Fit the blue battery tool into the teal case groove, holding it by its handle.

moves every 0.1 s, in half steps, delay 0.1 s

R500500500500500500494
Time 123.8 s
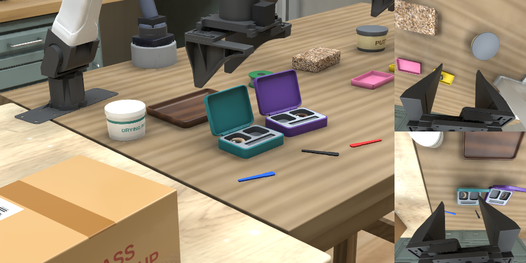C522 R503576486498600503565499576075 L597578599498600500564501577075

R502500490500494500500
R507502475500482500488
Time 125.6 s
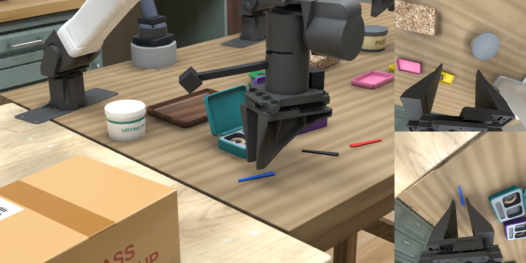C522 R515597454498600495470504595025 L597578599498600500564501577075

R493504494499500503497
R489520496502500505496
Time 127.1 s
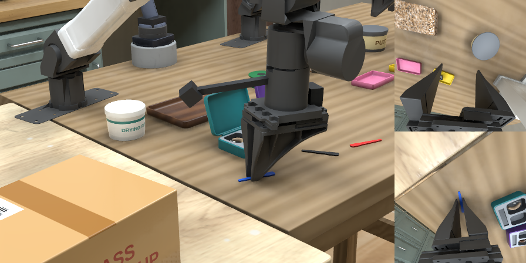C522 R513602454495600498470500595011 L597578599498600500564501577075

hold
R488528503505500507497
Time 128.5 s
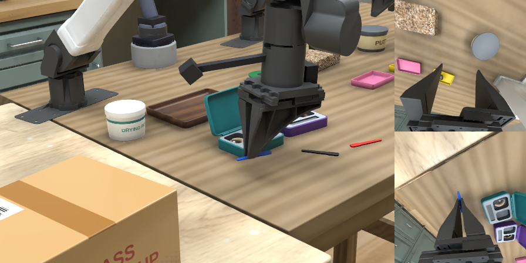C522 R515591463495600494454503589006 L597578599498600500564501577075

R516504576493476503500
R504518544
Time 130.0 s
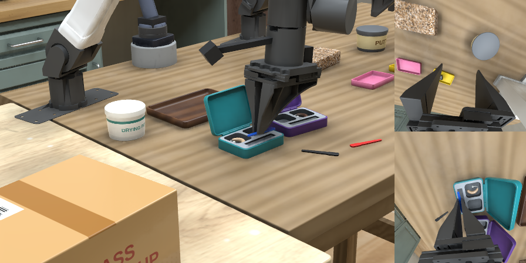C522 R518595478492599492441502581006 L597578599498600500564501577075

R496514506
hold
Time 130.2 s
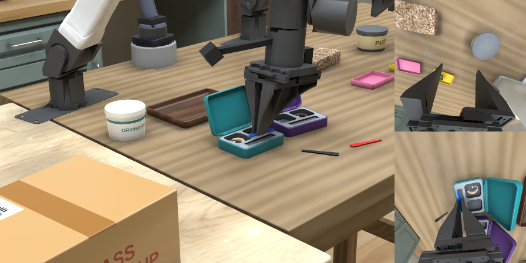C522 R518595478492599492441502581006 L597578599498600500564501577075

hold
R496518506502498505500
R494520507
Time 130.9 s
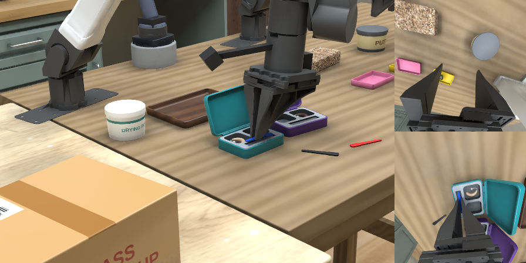C522 R517597479490599493441500581006 L597578599498600500564501577075

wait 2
R506494504497498499500
R512482501495496493500
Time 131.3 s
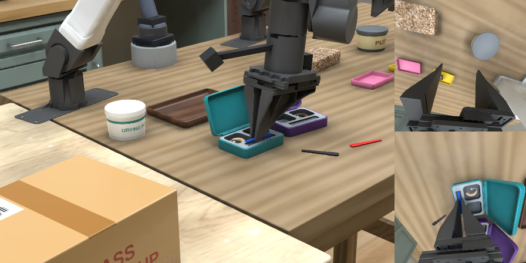C522 R517597479490599493441500581006 L597578599498600500564501577075

R511480500
R508480499495498493500
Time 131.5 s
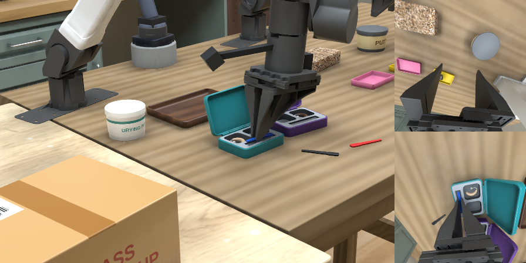C522 R518596479491599492440501580006 L597578599498600500564501577075

hold
hold
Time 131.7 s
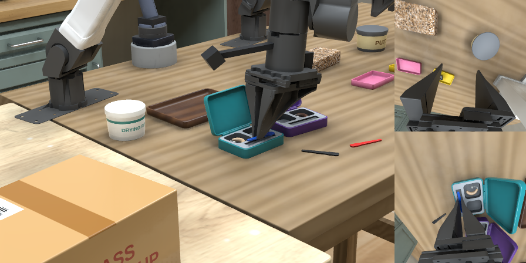C522 R518596479492599492440501580006 L597578599498600500564501577075

hold
R500492496498500496500
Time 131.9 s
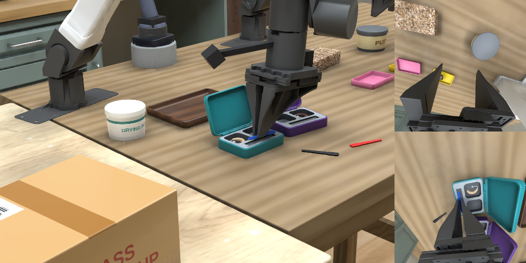C522 R518596478492599492441502580006 L597578599498600500564501577075

R497494493499502498500
R496494495
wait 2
R496494495
R495494493
R495496493499502498500
hold
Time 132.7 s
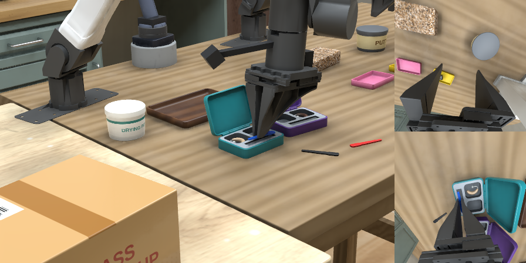C522 R518596478492599492441502581006 L597578599498600500564501577075

hold
hold
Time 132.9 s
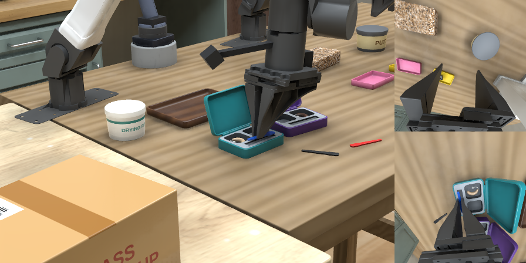C522 R518596478492599492441501581006 L597578599498600500564501577075

R496494500500500500500
hold
R496494500
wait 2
R495494504500500500500
R496494506501498502500
R495494504
hold
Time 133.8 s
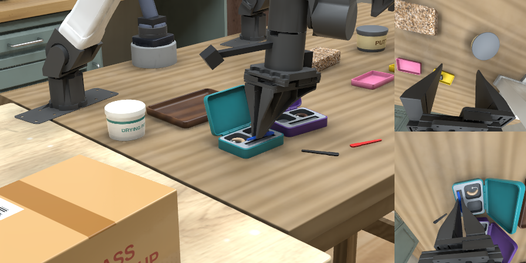C522 R517596479491599492441501580006 L597578599498600500564501577075

R499494503
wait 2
R503494501499498498500
R505494502498498496500
R505494502
hold
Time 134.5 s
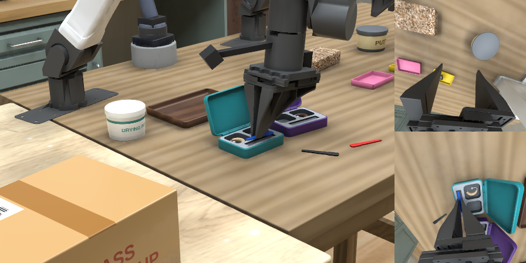C522 R518596479491599492441501580006 L597578599498600500564501577075

hold
hold
R504492505
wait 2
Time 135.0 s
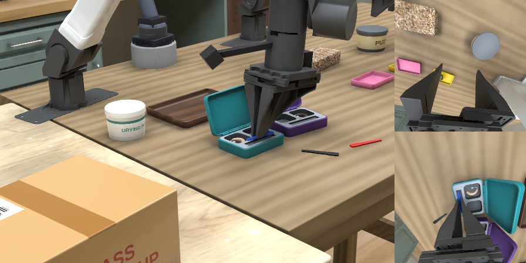C522 R518596479491599492440501580006 L597578599498600500564501577075

hold
R501504502501496502500
R499514503502494504500
R500518504502494505500
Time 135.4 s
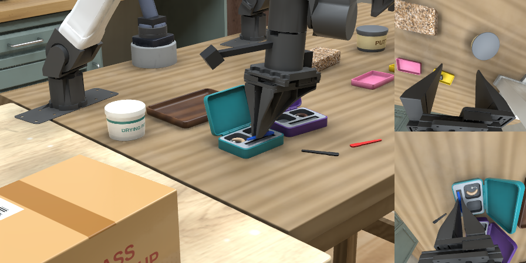C522 R518596479491599492440501580006 L597578599498600500564501577075

R498520505
R497520503
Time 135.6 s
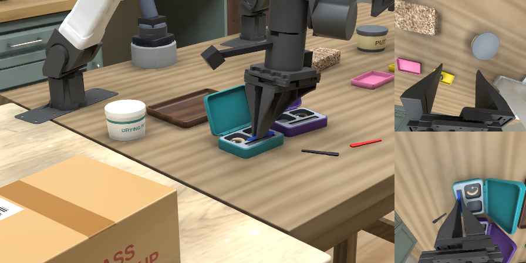C522 R518597479491599492439501579006 L597578599498600500564501577075

hold
hold
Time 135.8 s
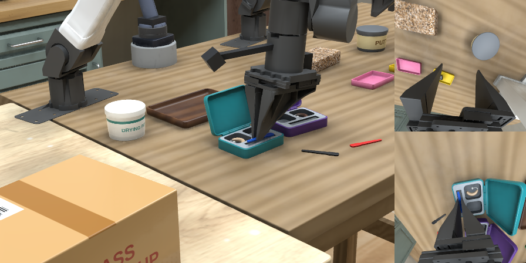C522 R518597479491599493439500579006 L597578599498600500564501577075

hold
R497514503502498504510
R497514503502498504505
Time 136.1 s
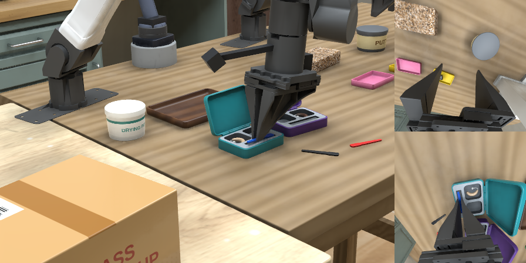C522 R518597479490599493439500579006 L597578599498600500564501577075

hold
hold
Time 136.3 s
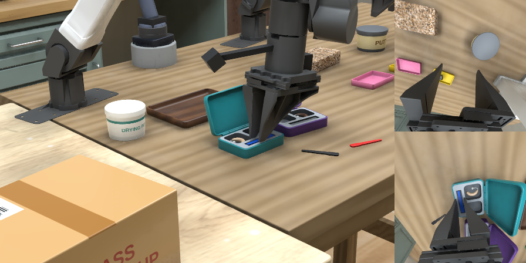C522 R518597479490599493439500579011 L597578599498600500564501577075

R501502502501498502500
R504484500498498496500
R507464497496498495512
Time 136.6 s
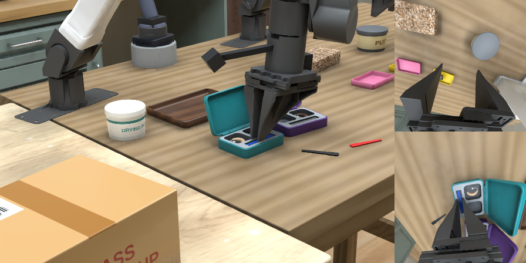C522 R517597479490599493439500579011 L597578599498600500564501577075

R508446499
R511426495498498495519
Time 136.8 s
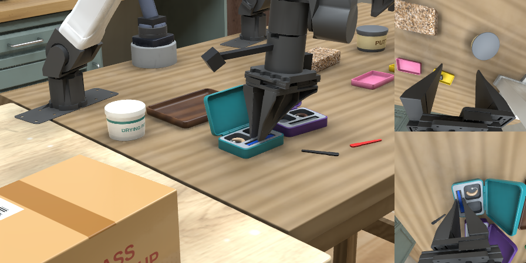C522 R517596479490599493439499579023 L597578599498600500564501577075

R516410491498500496500
R517406488496500495510
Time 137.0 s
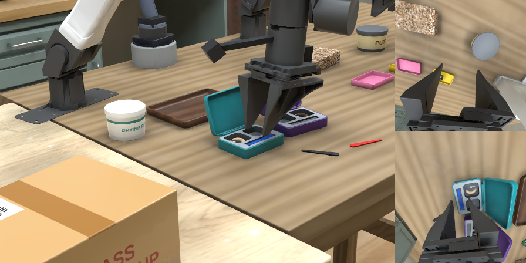C522 R518590479490599493439499579042 L597578599498600500564501577075

R515424489496500495500
R506460493497500499500
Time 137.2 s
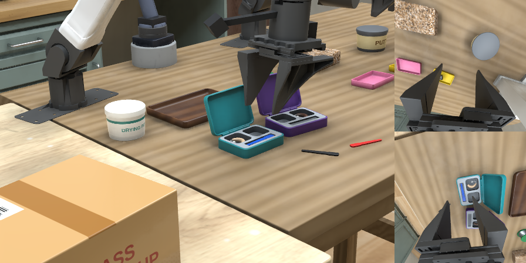C522 R520580477493599491439503579052 L597578599498600500564501577075

R503486497
hold
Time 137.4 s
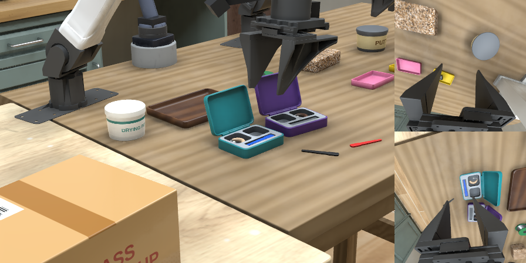C522 R520577477494599490439504579052 L597578599498600500564501577075

hold
hold
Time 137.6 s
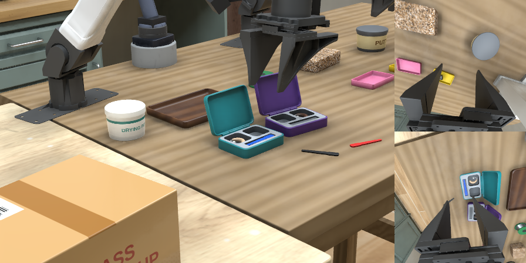C522 R520577477494599491439504579052 L597578599498600500564501577075

hold
hold
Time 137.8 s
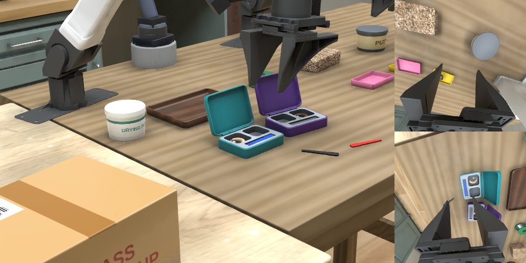C522 R520577477494599491439504579052 L597578599498600500564501577075

hold
hold
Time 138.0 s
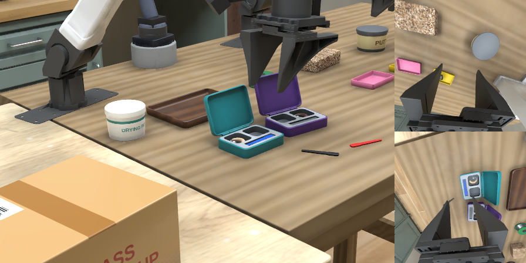C522 R520577477494599491439504579052 L597578599498600500564501577075

hold
hold
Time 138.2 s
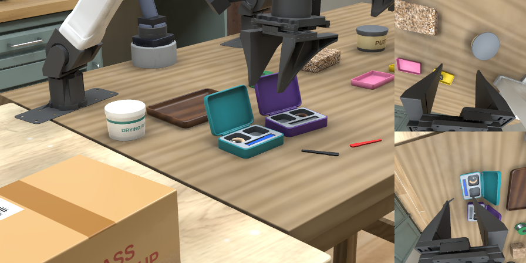C522 R520577477494599491439504579052 L597578599498600500564501577075

hold
hold
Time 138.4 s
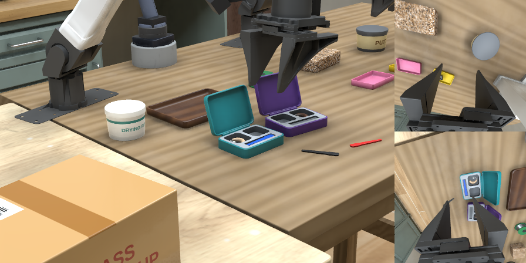C522 R520577477494599491439504579052 L597578599498600500564501577075

done
